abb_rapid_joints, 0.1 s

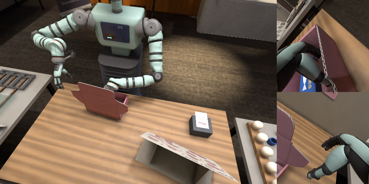R joints 45 65 -33 128 80 -97 103, 459 -199 1048, 3 24 -97, 99 -11 0, 69, tips 12 -2 105, 18 80 105, 3 80 105. L joints 40 23 -63 96 67 -63 4, 352 -52 801, 0 0 -100, -16 99 0, 64, tips 13 -1 105, 18 -78 105, 4 -77 105. Torso joints 301. Base. Camera 943 298 1689, -62 -9 -78, -19 98 4
T_ROB_R: MoveAbsJ [45.0,64.7,-33.2,128.2,80.4,-96.6,103.0], vmax, fine, tool0;
T_ROB_R: g_MoveTo 69.4;
T_ROB_R: Set_thumb [12.2,-1.8,104.6];
T_ROB_R: Set_index [17.6,80.2,105.4];
T_ROB_R: Set_middle [3.4,80.3,105.3];
T_ROB_L: MoveAbsJ [40.4,23.1,-63.2,96.1,67.3,-62.8,4.0], vmax, fine, tool0;
T_ROB_L: g_MoveTo 63.9;
T_ROB_L: Set_thumb [13.0,-1.2,104.5];
T_ROB_L: Set_index [18.2,-78.2,105.4];
T_ROB_L: Set_middle [3.6,-77.2,105.4];
Set_torso [301.3];
Set_base [0.0,0.0,0.0];

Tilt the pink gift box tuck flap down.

T_ROB_R: g_MoveTo 69.8;
T_ROB_R: Set_thumb [12.3,-2.5,104.6];
T_ROB_R: Set_index [17.6,80.6,105.3];
T_ROB_R: Set_middle [3.4,80.1,105.3];
T_ROB_L: MoveAbsJ [41.2,23.6,-62.9,97.8,67.9,-64.3,5.7], vmax, fine, tool0;
T_ROB_L: g_MoveTo 64.3;
T_ROB_L: Set_thumb [13.0,-0.8,104.5];
T_ROB_L: Set_index [18.2,-77.9,105.4];
T_ROB_L: Set_middle [3.6,-77.4,105.4];
Set_base [0.1,0.0,0.0];
